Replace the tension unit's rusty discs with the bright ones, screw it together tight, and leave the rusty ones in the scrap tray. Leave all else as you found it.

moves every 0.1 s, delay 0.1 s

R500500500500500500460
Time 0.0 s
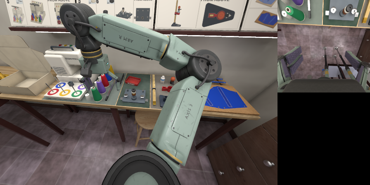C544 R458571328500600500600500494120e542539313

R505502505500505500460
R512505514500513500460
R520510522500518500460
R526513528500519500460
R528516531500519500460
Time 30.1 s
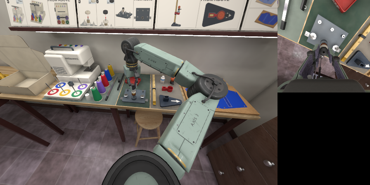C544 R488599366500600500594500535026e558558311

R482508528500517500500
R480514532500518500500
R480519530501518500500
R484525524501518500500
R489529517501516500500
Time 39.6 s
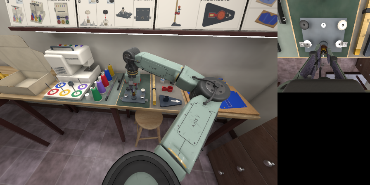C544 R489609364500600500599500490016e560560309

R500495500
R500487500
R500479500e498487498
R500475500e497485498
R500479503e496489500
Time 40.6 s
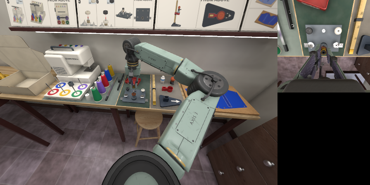C544 R490600370500600500599500490016e556556311

R502522525
R502529520
R501528512
R500521504
R500515500
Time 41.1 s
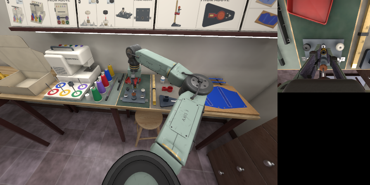C544 R491613382500600500599500489016e552562317

R500511500
R500508500
hold
hold
R500500500500500501523
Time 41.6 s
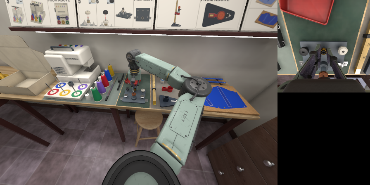C544 R491618383500600500599500490016e552565317

hold
R500500500500500500500
hold
hold
hold
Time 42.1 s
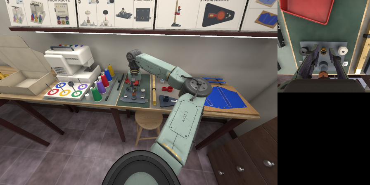C544 R491618382500600500599500490036e553565317

R500498500
R500491500
R500483499
R500474494
R499469488
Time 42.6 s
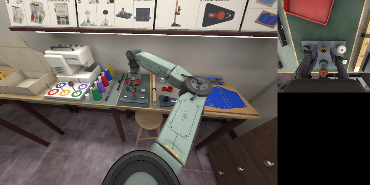C544 R491614382500600500599500489039e552563316

R498472480
R497479474
R497486472
R498491472
R498497477
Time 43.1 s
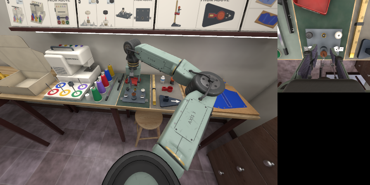C544 R490601371500600501599500490039e556556311

R499502485
R499510492
R499518498
R500523500
R500525500
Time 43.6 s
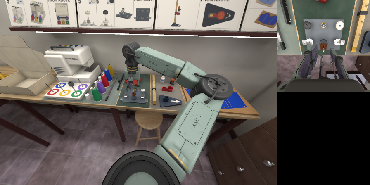C544 R489604364500600500599500489039e559558309

R500519500
R500510500
R500503500
R500501500
hold
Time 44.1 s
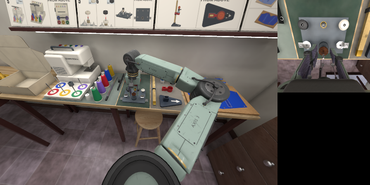C544 R489612364500600500599500490039e560562309

hold
R500500500500500500461
hold
hold
hold
hold
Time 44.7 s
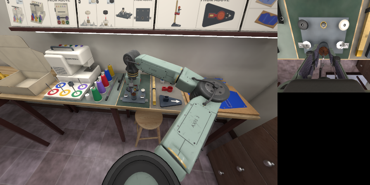C544 R489612364500600500599500489028e560562309

hold
hold
hold
R500494500
R500484500
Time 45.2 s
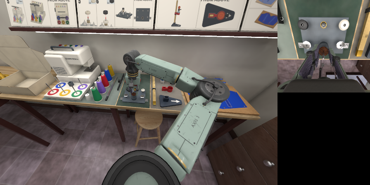C544 R489612364500600500599500489028e560562309

R500475500
R500470500
R500474503
R499486509
R499498517
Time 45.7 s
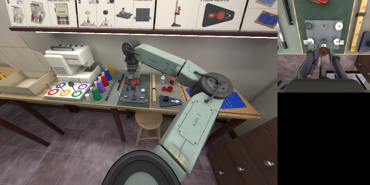C544 R489599365500600500599500490028e559556309

R498507526
R497514533
R497521536
R497522539
R497518541
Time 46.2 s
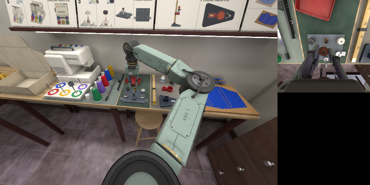C544 R488606381500600499599500489028e551559316

R497514542
R497513543
R497510543
R497508544
R497505541
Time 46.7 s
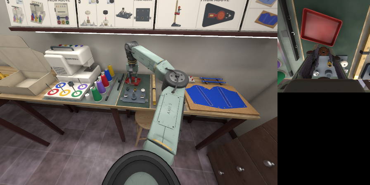C544 R486613404499600499599501489028e535563327

R498503534
R498501523
R499500511
hold
hold
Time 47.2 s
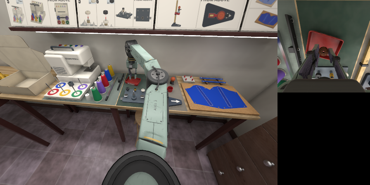C544 R485614416500600500599500489028e518565333

R500500500
R499505500
R499513499
R499519498
R500519499
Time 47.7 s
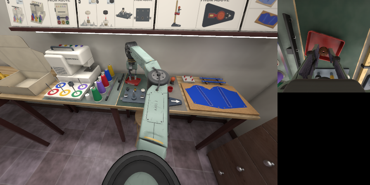C544 R485617416500600500599500490028e519566333

R500514500
R500509500
R500505500
R500502500
hold
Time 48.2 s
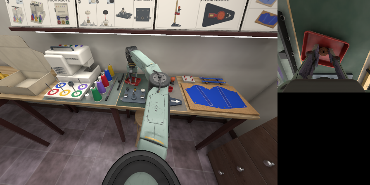C544 R485624416500600500599500489028e520570333

hold
R500500500500500500511
hold
hold
hold
R500498500
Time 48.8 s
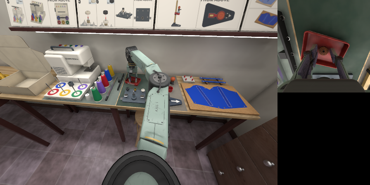C544 R485624416500600500599500489039e521570333

R500491500500501500500
R499483500500503500500
R499478500500504500500
R499476498500503500500
R498481490500503500500
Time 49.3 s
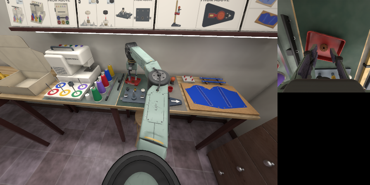C544 R485616416500600500599500485039e519567333

R496488479500504500500
R493492468499504500500
R490494460499503500500
R488496457499503500500
R487498456499504500500
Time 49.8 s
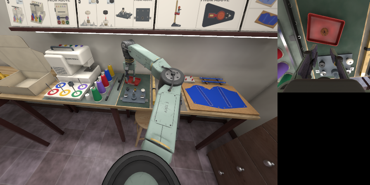C544 R481610401500600501598500479039e531562328

R487498456499504500500
R489499456499503501500
R492503455499503501500
R494506457499504500500
R496507465499504500500
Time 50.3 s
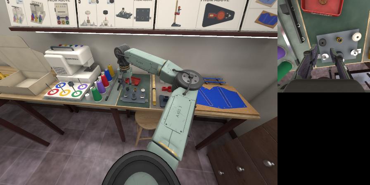C544 R475610377500600501596500473039e545560321

R497508475498503501500
R498514487498503501500
R499520496499503500500
R500517499
R500510500500501500500
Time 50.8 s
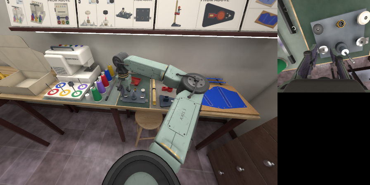C544 R474616368500600500595500467039e550562318

R500504500
hold
hold
R500500500500500500461
hold
hold
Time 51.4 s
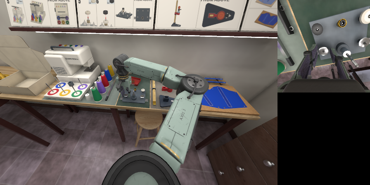C544 R474619368500600500594500467037e550563318

hold
hold
hold
hold
hold
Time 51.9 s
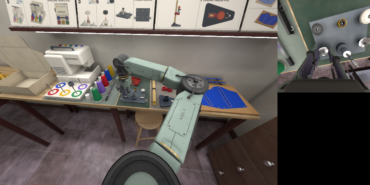C544 R474619368500600500594500467028e550563318

R500499500
R500492500500498500500
R500484500500496500500
R500478500500495500500
R501474500500494500500
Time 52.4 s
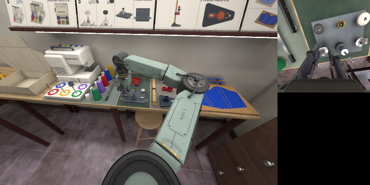C544 R474615368500600500595500470028e550562318

R508467498500494500500
R516463496500495500500
R524472494499495500500
R528488493499495500500
R526500493500495500500
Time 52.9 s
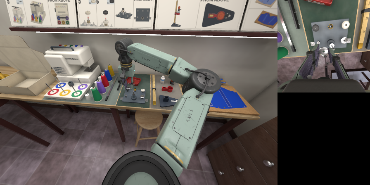C544 R482599366500600500598500480028e553555314

R518506494500495500500
R510508497499495499500
R503507500499495499500
R500507501
R500508500
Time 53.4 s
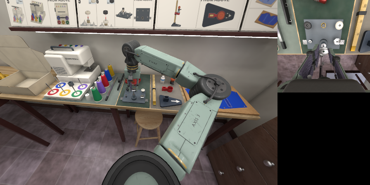C544 R489602364500600499599500490028e559558309

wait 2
R500500500
hold
R500501500
R500507500
R500513500
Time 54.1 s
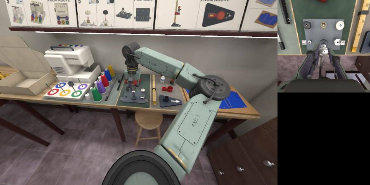C544 R489604364500600499599500490028e559559309

R500518500
R500519500
R500513500
R500507500
R500503500
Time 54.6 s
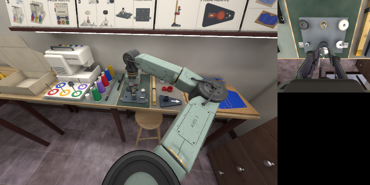C544 R489612364500600499599500490028e560563310

hold
hold
R500500500500500500511
hold
hold
